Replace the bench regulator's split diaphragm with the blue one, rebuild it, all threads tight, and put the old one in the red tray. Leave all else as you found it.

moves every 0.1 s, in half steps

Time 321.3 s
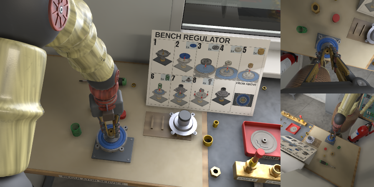C552 R477706369500600500598500519018e467548315

hold
hold
R499496498500492500500
R499496498500454500500
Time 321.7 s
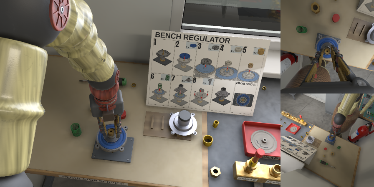C552 R477706369500600500598500521027e467548315

R501496498500410500500
R501498498500386500500
R501498498500380500500
R501498498500380500500
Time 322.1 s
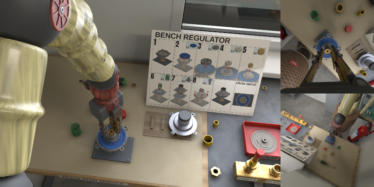C552 R477706369500600500560500580027e467548315

R502496499500380500500
R502496499502380499500
R501496498502380499500
R501498496499380498500
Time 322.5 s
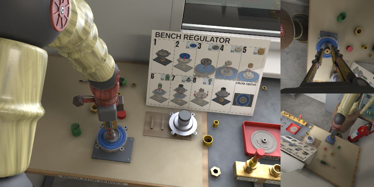C552 R477706369500600500480500598027e467548315

R501498498499380498500
R502498499500380500500
R502496499500380500500
R502496499502380499500
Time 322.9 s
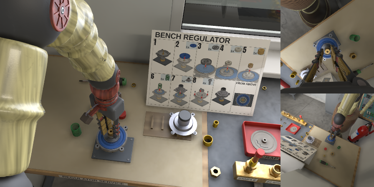C552 R477706369500600500413500549027e467548315

R502498499502380499500
R501498498500382500500
R499496498499380498500
R500496500501380498500
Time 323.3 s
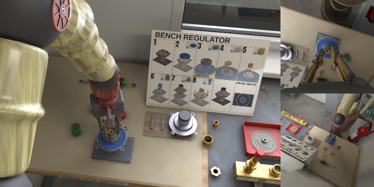C552 R477706369500600500405500467027e467548315

R499498498502380499500
R501498498500380500500
R501498498499380498500
R500496500499380498500
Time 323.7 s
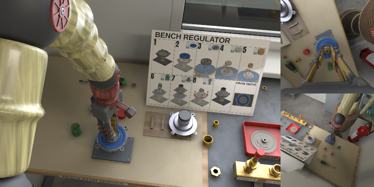C552 R477706369500600500462500407027e467548315

R499496498500380500500
R499496498500382500500
R501498496502382499483
R501498498502380499500
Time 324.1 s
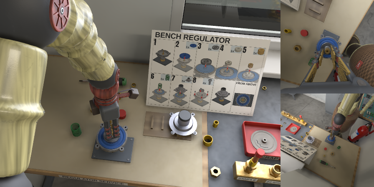C552 R477706369500600500544500410027e467548315

R501498498500388500500
R500496500500428500500
R499498498500470500500
hold
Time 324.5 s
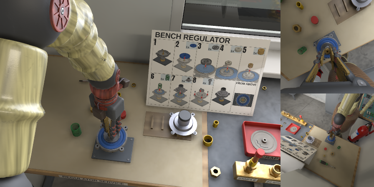C552 R477706369500600500584500445019e467548315

hold
hold
hold
R501498498500548500500
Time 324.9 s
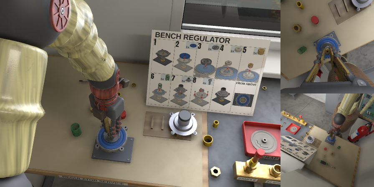C552 R477706369500600500584500446018e467548315

R501498498500594500500
R501498498500618500500
R501498498501620502500
R501498498501620502500
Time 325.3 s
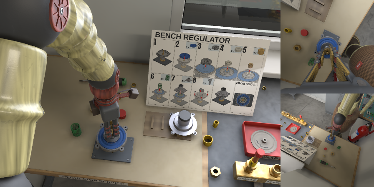C552 R477706369500600500525500403018e467548315

R501498498501620502500
R501498498500620500500
R501498498501620502500
R501498498501620502500
